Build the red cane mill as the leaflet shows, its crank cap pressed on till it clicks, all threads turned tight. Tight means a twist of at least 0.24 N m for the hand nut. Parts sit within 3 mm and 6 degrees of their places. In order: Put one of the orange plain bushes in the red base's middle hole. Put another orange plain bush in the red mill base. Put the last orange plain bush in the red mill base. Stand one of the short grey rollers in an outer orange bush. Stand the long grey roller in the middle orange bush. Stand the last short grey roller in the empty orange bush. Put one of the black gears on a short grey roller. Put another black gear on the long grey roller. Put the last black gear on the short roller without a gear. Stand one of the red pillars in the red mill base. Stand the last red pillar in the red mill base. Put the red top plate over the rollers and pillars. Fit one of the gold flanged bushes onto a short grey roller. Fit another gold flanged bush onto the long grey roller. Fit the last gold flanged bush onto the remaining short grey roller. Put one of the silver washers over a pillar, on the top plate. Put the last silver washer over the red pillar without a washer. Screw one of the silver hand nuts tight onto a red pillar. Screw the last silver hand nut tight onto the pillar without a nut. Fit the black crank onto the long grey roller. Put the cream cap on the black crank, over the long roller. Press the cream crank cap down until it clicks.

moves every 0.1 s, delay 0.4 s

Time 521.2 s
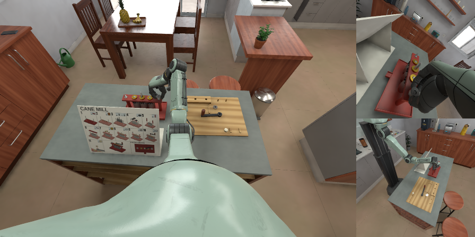C556 R470668408500600500405500531021t518535648i529575650m507575650r487551567e504630319 E511556

R500501501501538500500
R500500500501536499500
R500500500500524499500
R501500501500509500500
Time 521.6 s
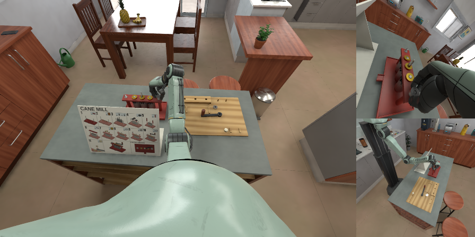C556 R470668408500600499429500571021t518535648i529575650m507575650r487551567e501640309 E511556

R501500500
Rt506537485i498479492
Rt505532489i498482494m500485494
R500501501t502514497i499492498m500494498
